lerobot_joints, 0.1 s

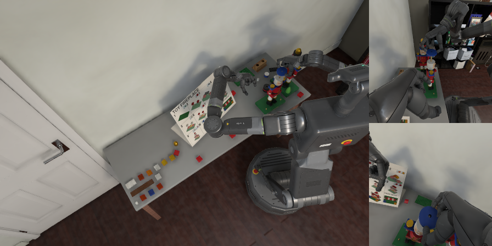R joints 60 13 -55 115 42 -92 60, 408 77 362, -6 27 -96, 92 38 4, 34, tips 16 13 112, 15 79 111, 6 45 63, -10 43 56, -22 42 51. L joints 34 73 -29 104 125 -80 -16, 331 278 350, -48 -39 -79, -63 78 0, 41, tips 15 -8 125, 15 -85 126, 6 -43 74, -10 -40 66, -21 -39 59. Torso joints 384. Base. Camera -504 668 1684, 46 1 -89, -14 -99 -8
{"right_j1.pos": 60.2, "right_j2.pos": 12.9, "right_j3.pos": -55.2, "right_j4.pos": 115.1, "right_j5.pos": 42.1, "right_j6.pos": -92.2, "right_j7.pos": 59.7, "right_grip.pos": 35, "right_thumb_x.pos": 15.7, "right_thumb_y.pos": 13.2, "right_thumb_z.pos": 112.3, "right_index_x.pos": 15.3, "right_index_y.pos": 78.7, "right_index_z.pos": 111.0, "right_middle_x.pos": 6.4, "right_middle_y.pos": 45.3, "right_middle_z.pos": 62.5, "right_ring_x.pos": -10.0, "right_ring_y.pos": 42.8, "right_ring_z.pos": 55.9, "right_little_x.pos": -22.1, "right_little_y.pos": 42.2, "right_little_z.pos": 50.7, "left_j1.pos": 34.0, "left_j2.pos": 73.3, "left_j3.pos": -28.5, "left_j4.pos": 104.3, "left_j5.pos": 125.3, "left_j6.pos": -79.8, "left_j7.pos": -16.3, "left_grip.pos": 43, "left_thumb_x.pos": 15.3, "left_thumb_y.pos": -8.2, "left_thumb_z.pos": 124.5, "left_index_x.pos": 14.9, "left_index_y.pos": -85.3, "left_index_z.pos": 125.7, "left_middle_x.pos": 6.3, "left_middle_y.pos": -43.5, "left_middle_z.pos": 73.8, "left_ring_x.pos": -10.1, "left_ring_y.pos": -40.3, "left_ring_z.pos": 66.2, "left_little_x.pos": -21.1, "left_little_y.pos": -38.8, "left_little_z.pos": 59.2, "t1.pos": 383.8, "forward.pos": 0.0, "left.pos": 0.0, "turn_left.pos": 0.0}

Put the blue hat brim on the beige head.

{"right_j1.pos": 59.8, "right_j2.pos": 12.9, "right_j3.pos": -55.5, "right_j4.pos": 115.2, "right_j5.pos": 41.6, "right_j6.pos": -91.9, "right_j7.pos": 59.9, "right_grip.pos": 19, "right_thumb_x.pos": 16.0, "right_thumb_y.pos": 21.2, "right_thumb_z.pos": 111.3, "right_index_x.pos": 16.1, "right_index_y.pos": 71.1, "right_index_z.pos": 108.8, "right_middle_x.pos": 6.4, "right_middle_y.pos": 45.4, "right_middle_z.pos": 62.5, "right_ring_x.pos": -10.1, "right_ring_y.pos": 42.8, "right_ring_z.pos": 55.6, "right_little_x.pos": -21.8, "right_little_y.pos": 42.3, "right_little_z.pos": 50.9, "left_j1.pos": 34.0, "left_j2.pos": 73.3, "left_j3.pos": -28.5, "left_j4.pos": 104.3, "left_j5.pos": 125.3, "left_j6.pos": -79.8, "left_j7.pos": -16.3, "left_grip.pos": 43, "left_thumb_x.pos": 15.3, "left_thumb_y.pos": -8.3, "left_thumb_z.pos": 124.6, "left_index_x.pos": 15.0, "left_index_y.pos": -85.5, "left_index_z.pos": 125.7, "left_middle_x.pos": 6.3, "left_middle_y.pos": -44.1, "left_middle_z.pos": 73.3, "left_ring_x.pos": -10.2, "left_ring_y.pos": -40.4, "left_ring_z.pos": 65.7, "left_little_x.pos": -21.2, "left_little_y.pos": -38.8, "left_little_z.pos": 58.3, "t1.pos": 383.8, "forward.pos": 0.0, "left.pos": 0.1, "turn_left.pos": 0.0}
